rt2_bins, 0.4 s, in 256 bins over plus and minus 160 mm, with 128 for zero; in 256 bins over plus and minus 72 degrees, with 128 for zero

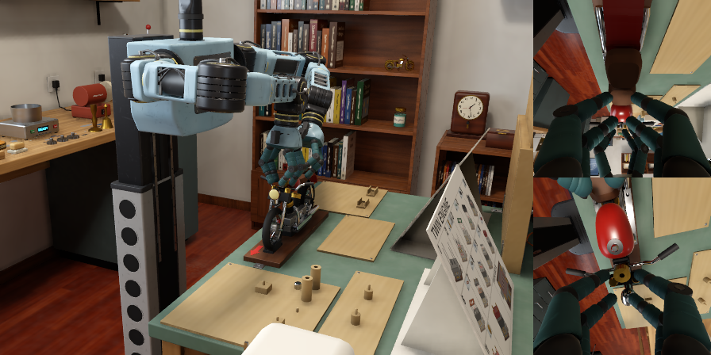R 334 -81 981, -3 -13 -99, 98 -19 0, 31, tips 18 -24 131, 19 23 131, -19 16 129, -19 -15 129. L 338 46 972, 1 -62 -79, 100 0 1, 22, tips 18 19 130, 19 -20 130, -19 -13 128, -19 13 128. Base. Camera 803 -1242 1370, -38 88 -29, 91 40 2

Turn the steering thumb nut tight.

0 137 132 128 127 128 202 185 128 129 128 128 128 128 128 129 128 128 126 128 128 128 128 128 128 128 239 128 128 128 128 128 128 128 128 128 128 128 128 128 128 128
